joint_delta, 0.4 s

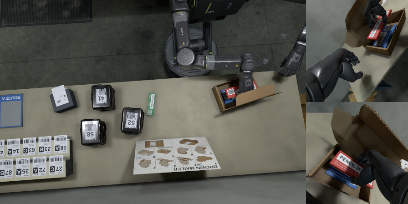R joints 87 6 -78 86 48 -86 67, 532 88 118, 0 0 -100, 99 17 0, 52, tips 15 14 124, 21 81 125, 4 81 125, -13 81 122, -28 78 109. L joints 61 76 -44 121 75 -67 16, 455 313 154, 12 4 -99, -90 42 -9, 30, tips 15 -25 124, 21 -69 125, 4 -70 125, -13 -70 122, -27 -71 109. Torso joints 265. Base. Camera 723 -453 1339, -15 2 -99, 14 99 0

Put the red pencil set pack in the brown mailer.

R451498456475455560514485t500522496i500488499m500493499r500497500l500500500 L500500500500499500500500t500500500i500500500m500500500l500500500 B500500500
